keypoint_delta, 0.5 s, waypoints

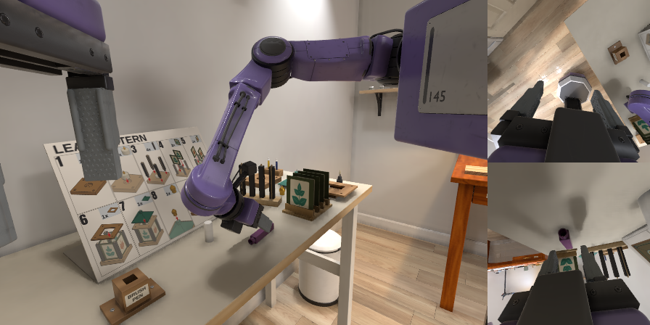R 21 274 548, 45 64 62, -81 0 59, 46. L -122 43 149, 0 100 0, -2 0 100, 94. Base. Camera 319, -1 22 98, 100 5 0

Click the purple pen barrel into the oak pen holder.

R500523500500500500500500500 L500500500 B500500500
